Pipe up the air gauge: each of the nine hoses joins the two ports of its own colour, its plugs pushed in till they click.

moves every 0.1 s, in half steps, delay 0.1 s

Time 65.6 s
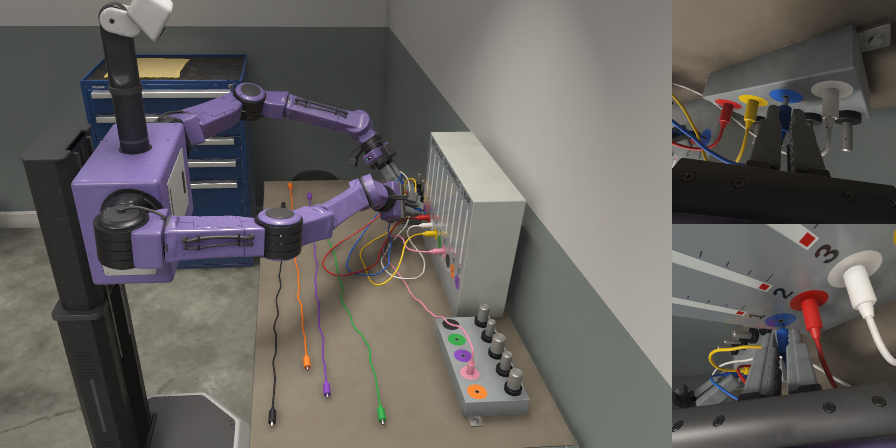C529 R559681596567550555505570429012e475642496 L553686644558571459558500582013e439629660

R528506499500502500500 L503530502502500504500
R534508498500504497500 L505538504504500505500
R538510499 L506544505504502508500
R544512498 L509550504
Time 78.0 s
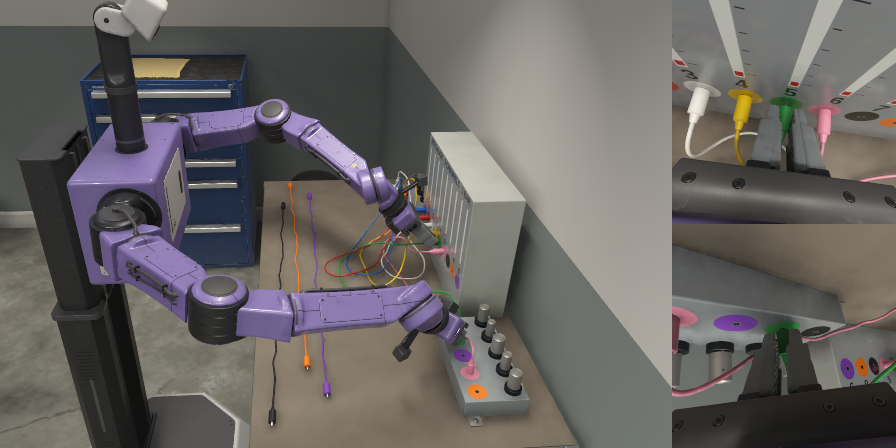C529 R566689477550571550429500571013e459641433 L565681555570571506508500400013e466624606

R510558497 L543508509
R510554497 L538508509e503516500
R504530498497500508500 L521506505501500496500e500500513
R500506500499500502500 L502502501498500499500e498488523
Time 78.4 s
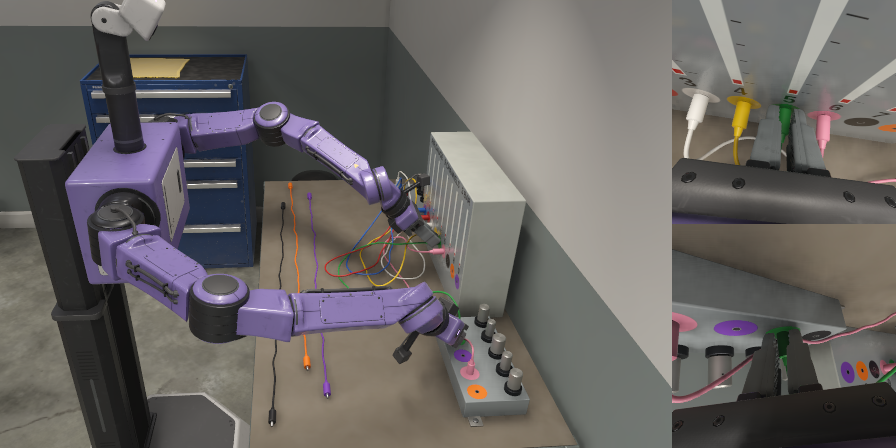C529 R566690477550571550429500570013e460641434 L566680555571571506508500400013e466626604

R498500499500500500500 L499502502
hold
L499500502
R500500500
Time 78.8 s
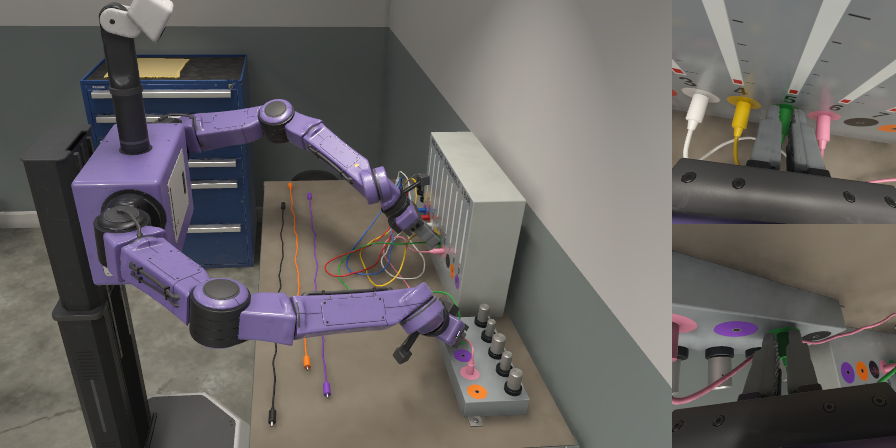C529 R566690477550571550429500570012e458640431 L566680555571570505508499400013e466624607

hold
R500500500500502500510 L499500502502500501510
R500500500500502500508 L499502502502500501508
R500498500
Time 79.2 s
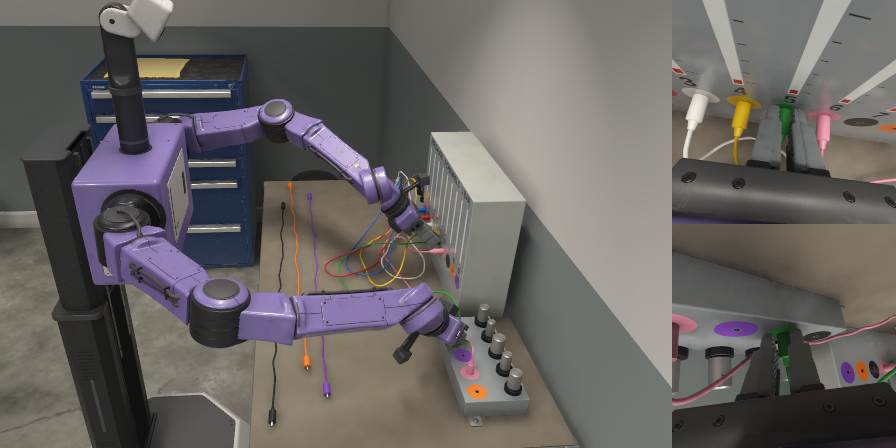C529 R566690477550571550429500571022e458640431 L566680555571570505508499400015e466624607

L498500499
hold
hold
R498496499 L497498500
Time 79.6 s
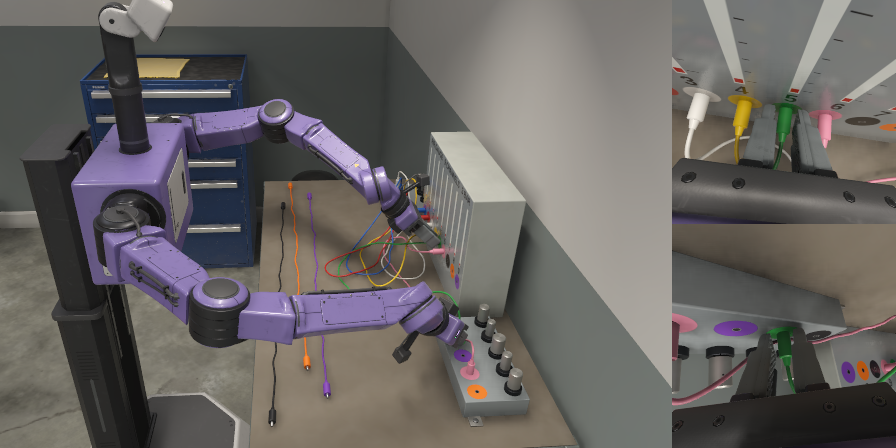C529 R566690477550571550429500571020e458640431 L565681555571571506508500400021e466624607

R495488496 L490490500
R489474492 L479480502
R479458485496498502500e483486482 L462468507500496500500
R468440479490496503500e475482477 L446460515500492500500
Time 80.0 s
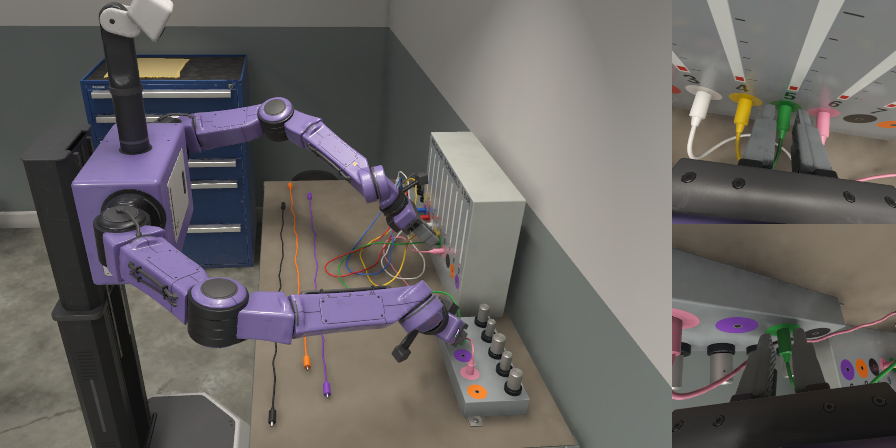C529 R566688477550571550429500571020e457639430 L564679555571571506508500400021e466622608

R456426475484492505500e475470477 L434458526500482500500
R447418473477488508500 L427460538500474500500
R441418476469486512500 L423466550500466500500e475448534
R434426478462484514500 L420472560500462500500e473452533
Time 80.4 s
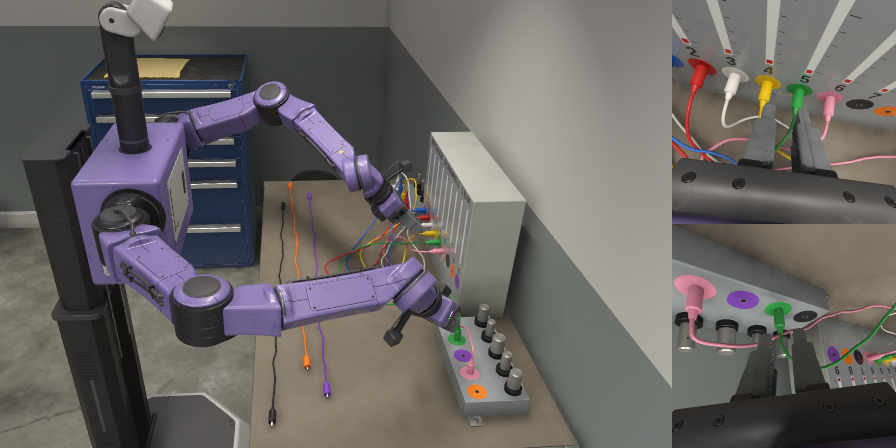C529 R559676472546576546427504568020e452634426 L553672559570570512517500401021e463613615

R430436483461482516500 L420480570500458500500e472456534
R428444486461480516500 L420484578500458503500
R427456491461480516500 L420492585500458503500
R425466494458482516500 L418496591500458503500
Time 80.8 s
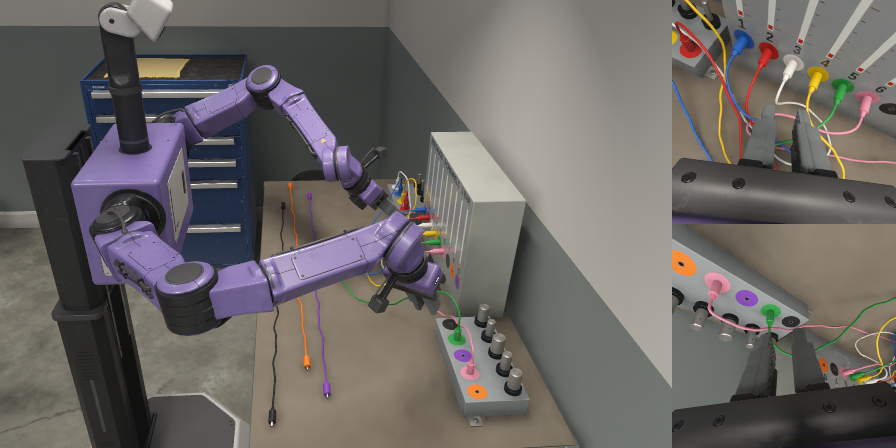C529 R547664469535588531420512558020e449627424 L539668570566570527539499408021e458604621

R424478496458482516500 L417502595500456500500e464462535
R424486498458482516500 L417506598500456500500e463468537
R424496498461482516500 L418510601502456501500e463472537
R426506500461482516500 L421514603500456503500e463474537
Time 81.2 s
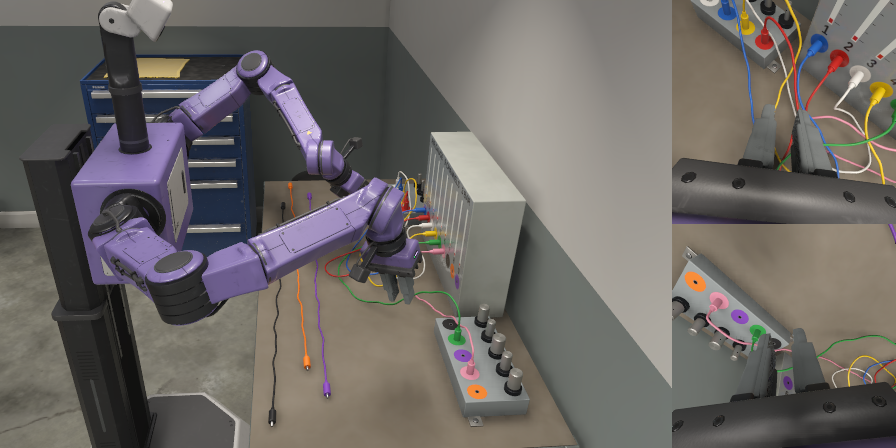C529 R534659468525596511413517545020e447622423 L525668586557570543561499421021e451597628

R427516498461482516500 L421518603500456503500e463478537
R428526499458482516500 L423520604500456503500e463482537
R431534499458482516500 L424524603502458501500e464486535
R434540498460482517500 L428528601502458501500e467490535
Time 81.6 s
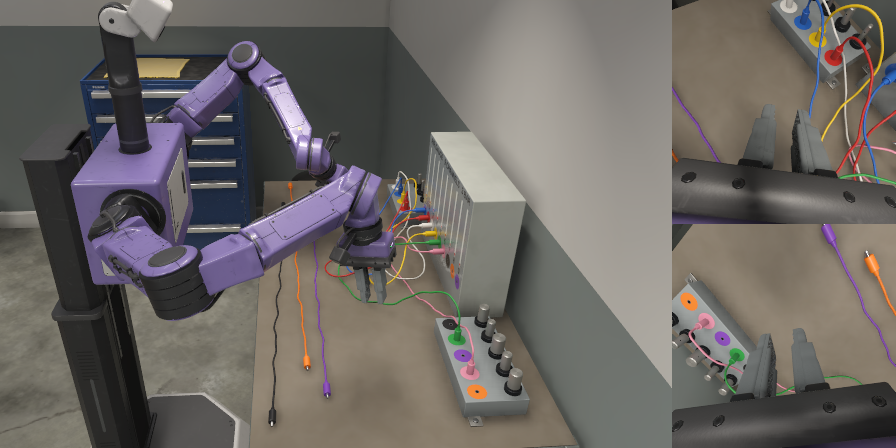C529 R521661468516598490407519531020e446620423 L511670604544571556579499439021e444593635

R438548496460482517500 L430532598502456501500e472496531
R443554493461482516500 L435534594500456500500
R448562489461482516500 L439536589500456500500
R454564485461482516500 L444540586500458500500
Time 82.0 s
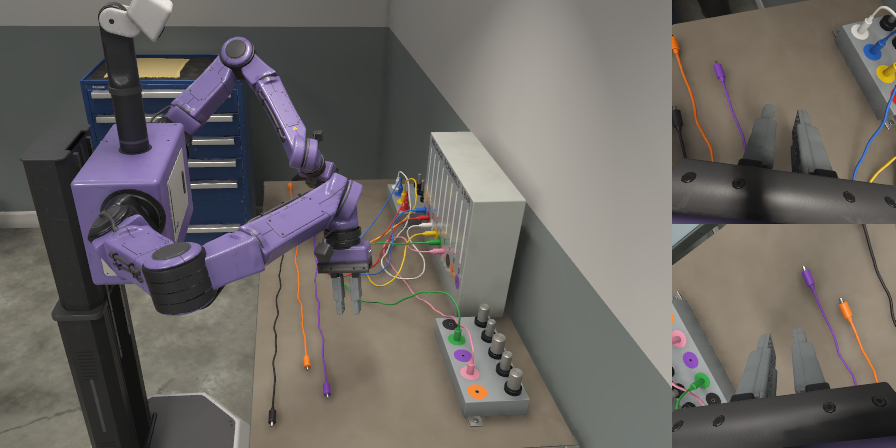C529 R509669467510594467403516516020e446619424 L498676622528571565592499461021e438592641

R461568481461482516500 L449544579500458503500e493510520
R467570478459482515500e527514517 L455546574500458503500e501516518
R477570473462482514500 L462550564502458501500e509520512
R484568471463484513500 L471550556500462500500
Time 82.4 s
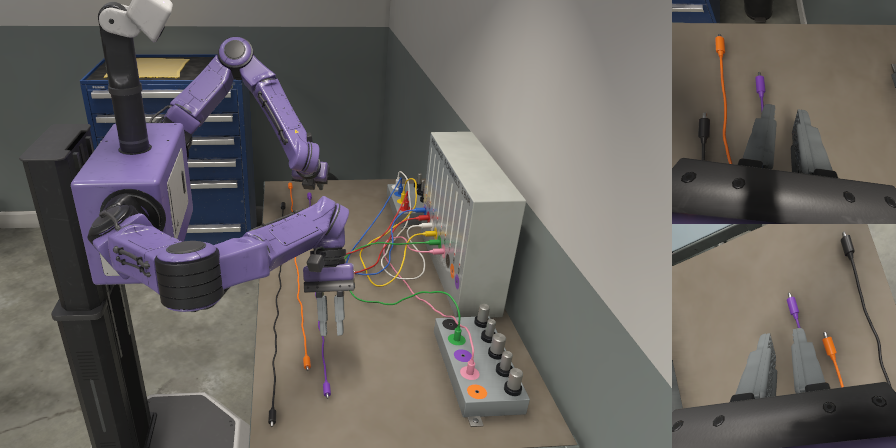C529 R502681464506584446400509502020e450619426 L489683636510571570599500486021e436594645

R491556471472486511500 L479546539500468500500
R495538476477490508500 L488534526500476500500
R498520486486494505500 L493520512
L498508506500494500500
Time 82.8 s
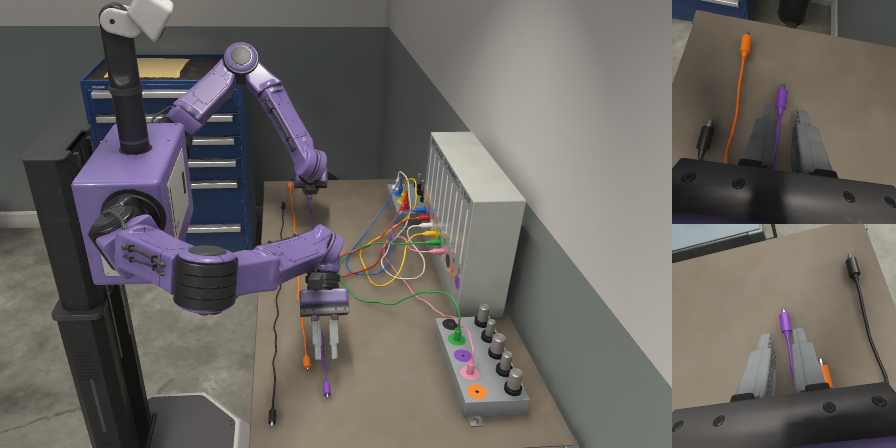C529 R500691459506573431400501492020e454623429 L485691644496571570600500506021e438597646

hold
L500500500
hold
hold
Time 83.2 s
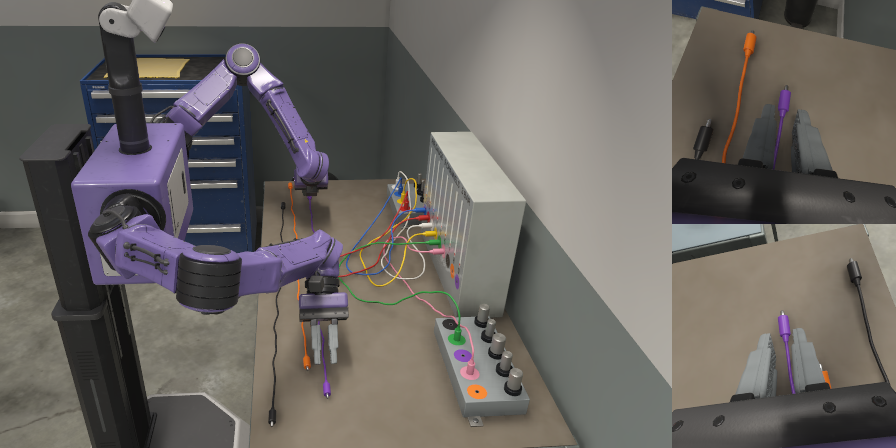C529 R500692458506571429400500491020e455623430 L484693645494571570600500509021e439598646

hold
hold
hold
L503500500
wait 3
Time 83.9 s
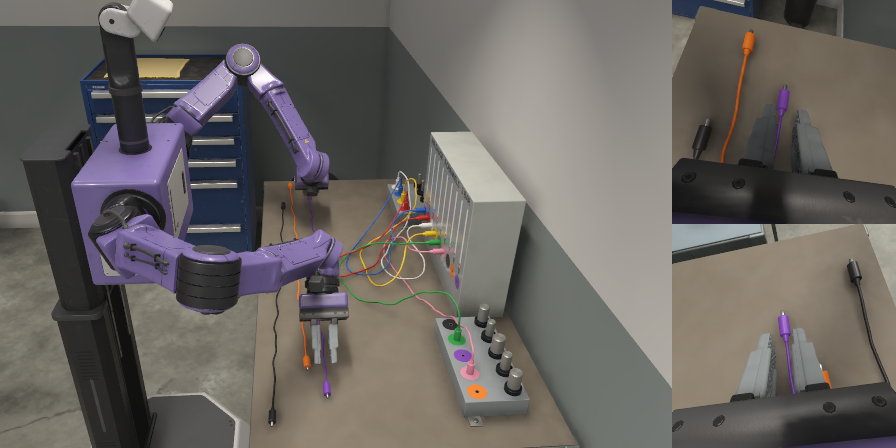C529 R500692458506571430400500491020e455623430 L485693645494571570600500509021e439598646

hold
R501510481 L495510521
R503522462 L493520540500502500500
R503532455 L493528547e488524533
R502534467 L497530535e493524527
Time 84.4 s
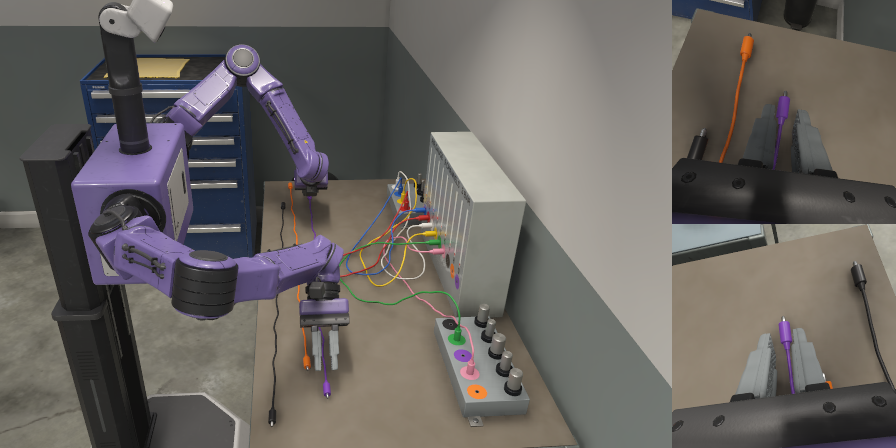C529 R500694454506571430400500491020e454625429 L484695649494571570600500509021e439599647

R503530480 L497528520e501522516
R502528491 L499526512
R501516496 L499516504
hold
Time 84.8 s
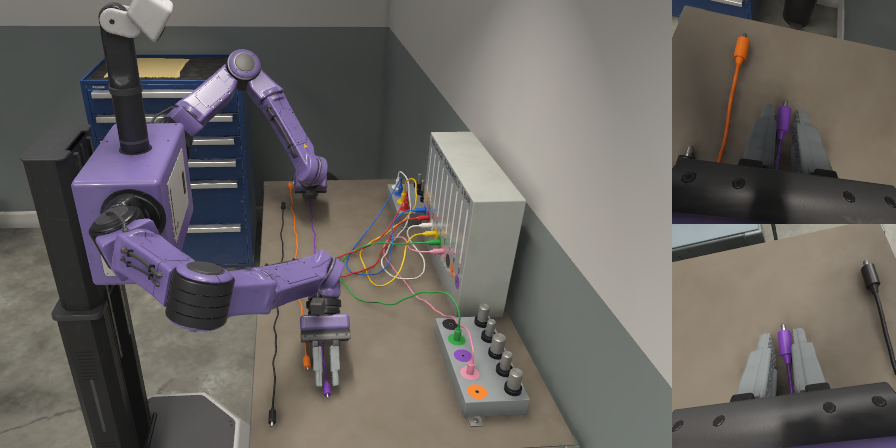C529 R501700451506571429400500491020e452628426 L484700653494571570600500508021e438603651

hold
hold
R500502500500502500480 L498502499500500500480
hold
hold
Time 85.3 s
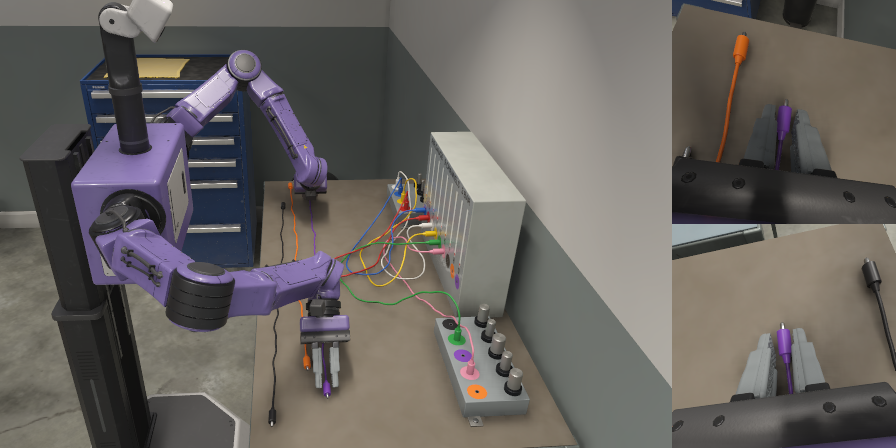C529 R501700451506571429400500491015e452629426 L484700653494571570600500508012e438603651

hold
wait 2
R502486504503500500500 L503488492498502499500
R504470508507502498500 L508472483497506498500
R508456513514504495500 L516454465495514494500
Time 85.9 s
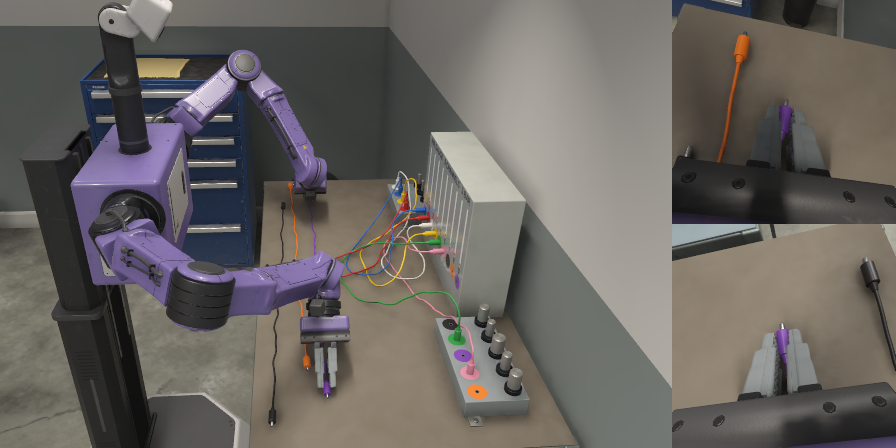C529 R501700451506571429400500492012e452628426 L484700653494571570600500508013e438603651

R512454514520508493500 L523446445493520492500e482474497
R518458516527512490500e479496485 L536446422491526488500e490476490
R526460515531514488500e479500482 L546450405490530487500e499478484
R532466514534516488500 L554456390488532486500e509480477
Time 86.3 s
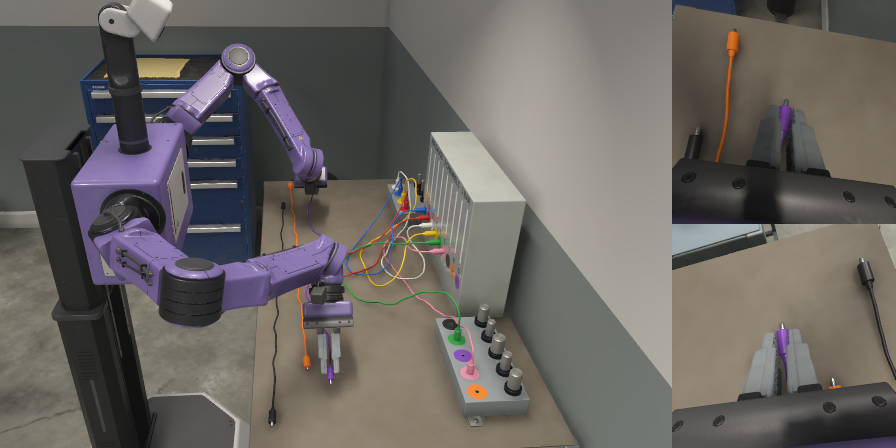C529 R503692453506578437400505496012e449626424 L487691644505574568600495497013e435598650

R538468513534516488500 L557460383486534485500e517484470
R540472513534516488500 L559466377486534485500e523490465
R544472515534516488500 L560470375486534485500e527494463
R548474513535516486500 L561474374486534485500e531500461
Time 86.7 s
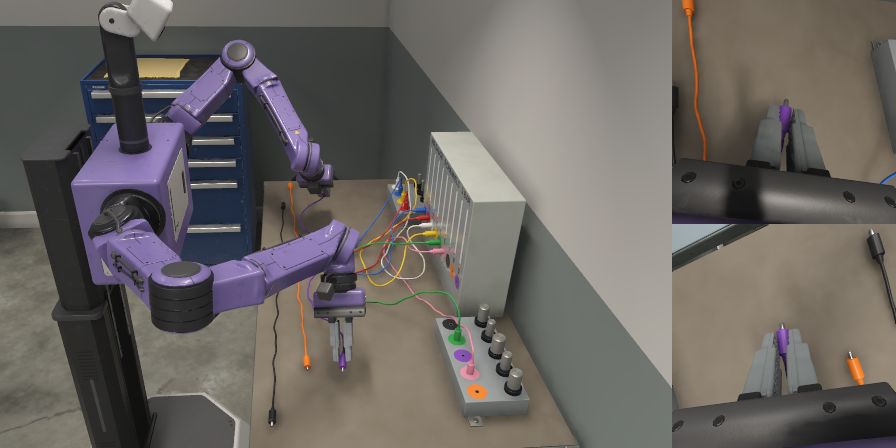C529 R509686456507589454401511508012e446626422 L497684624525577559597486478013e438595645

R552476511535516486500 L562476372485534484500e533502462
R554480510535514486500 L562480372485534484500e535506459
R556482512535514486500 L562480372485536484500e535510459
R560484512535514486500 L564484373488536483500e537514457
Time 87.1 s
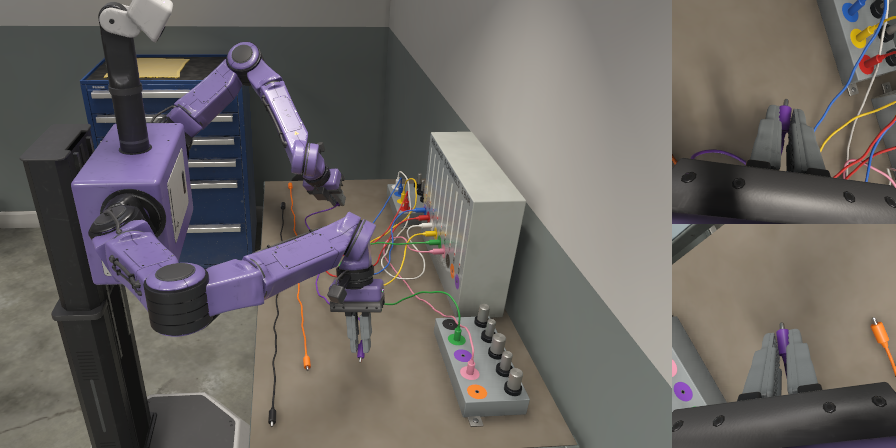C529 R518682458510596473403516521012e446626421 L508679601543578546588475461013e444595637

R562484511535516486500 L565484372488536483500e538520456
R564486510534516485500 L565486372485534484500e539524454
R563488509534516485500 L565486372485534484500e536526455
R563490509535516486500 L565488372485534484500e537530453
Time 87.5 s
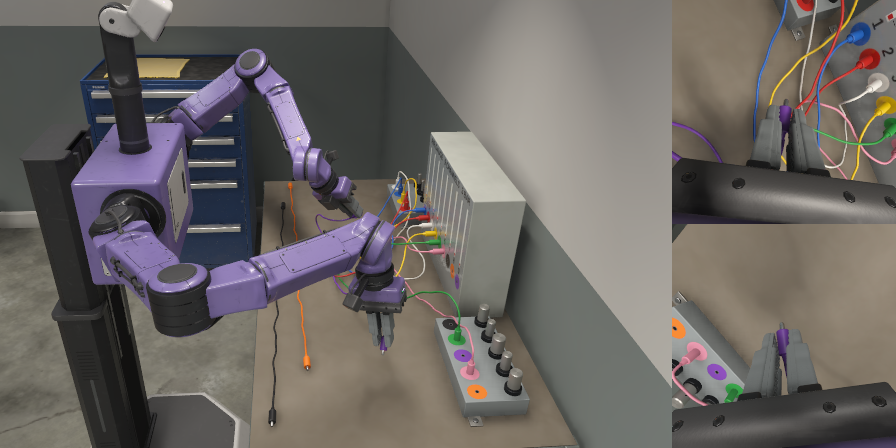C529 R529679460516598493407518533012e447627422 L519676578558576529575463446013e451598629

R563492509535516486500 L565490372488536483500e537534450
R564494510535516486500 L568492371488536483500e535538449
R564496510534516488500 L570496372486536482500e534544448
R563498509534516488500 L570498375485536484500e532548447
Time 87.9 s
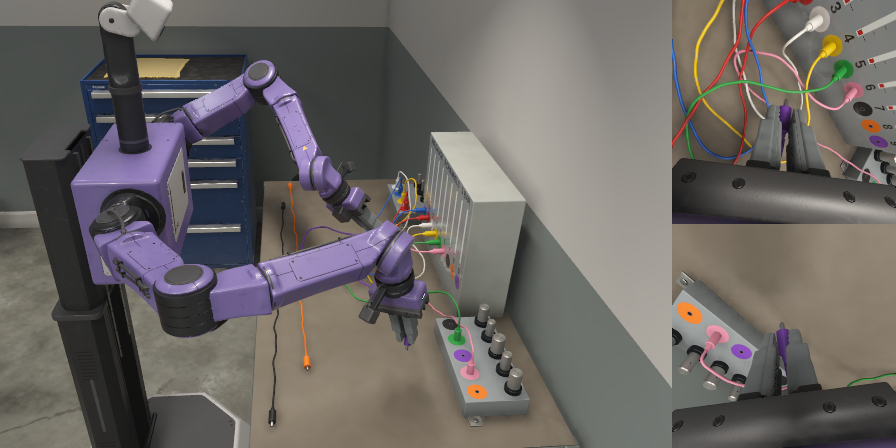C529 R540678462525596512413517546012e449628423 L531674556569572510559452435013e457603619

R563500509535516486500 L570500375485536484500e529552447
R560504510535514486500 L572502379485534484500e527554440
R558508508535516486500 L574508383486534482500e525562436
R556510509535516486500 L575512396486534482500e521566441
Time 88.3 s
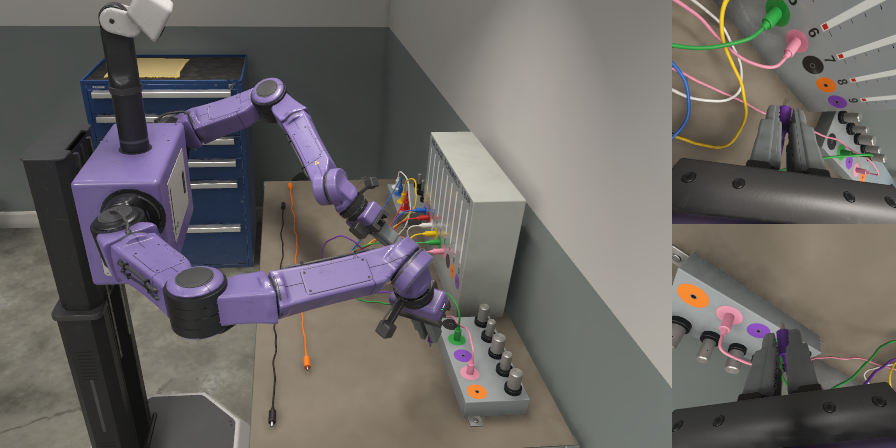C529 R551677463534590529419512557012e452631426 L543674533575565489540442429013e463612609

R554514508534516485500 L571518411488536483500e517570450
R551516508532514487500 L563522435486534485500e512562464
R546520509531514488500 L553524455488530486500
R537520507524512491500 L539522477490524487500
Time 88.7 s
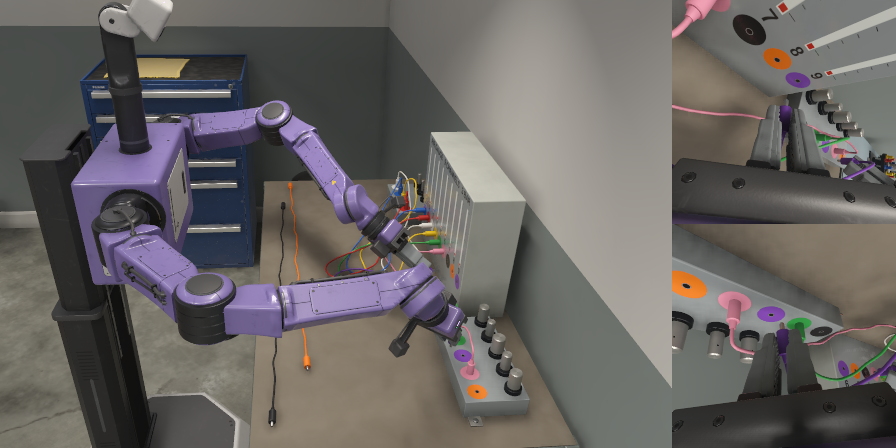C529 R561680464544579543426505567012e454635427 L556677516576557468519434428013e466624599

R528518503518508493500 L529518491493518490500
R514510501508504496500 L516510499
hold
L502500501
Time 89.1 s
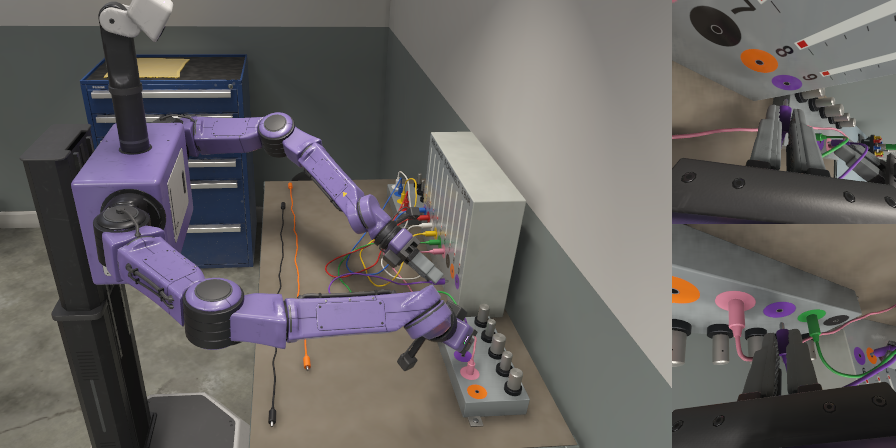C529 R567683465550571550429500571012e456639429 L562680513575550456506429430013e467629597

hold
R500500500
hold
L502502501
